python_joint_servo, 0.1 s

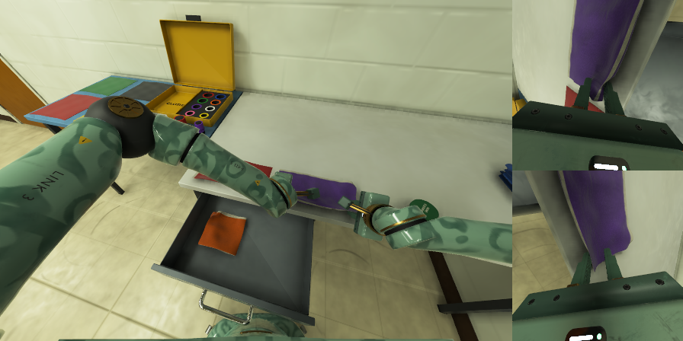R joints 71 72 -98 137 40 -84 32, 435 -301 827, 63 -10 -77, 75 -20 63, 25. L joints 103 -3 -122 99 60 -70 40, 497 -91 828, 59 -24 -77, -75 20 -63, 24. Torso joints 269. Base. Head 0 49. Camera 173 0 1301, 66 0 -75, 0 -100 0
right.servo_j([1.246, 1.256, -1.703, 2.399, 0.701, -1.475, 0.554])
right.gripper.move(0.025)
left.servo_j([1.800, -0.051, -2.137, 1.728, 1.046, -1.216, 0.698])
left.gripper.move(0.024)
torso.move(0.269)
base.move(0.000, 0.000, 0.000)
head.move(0.000, 0.849)

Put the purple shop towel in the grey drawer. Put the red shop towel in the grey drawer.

right.servo_j([1.260, 1.258, -1.694, 2.394, 0.724, -1.471, 0.539])
left.servo_j([1.809, -0.051, -2.131, 1.718, 1.058, -1.206, 0.678])
head.move(-0.002, 0.849)
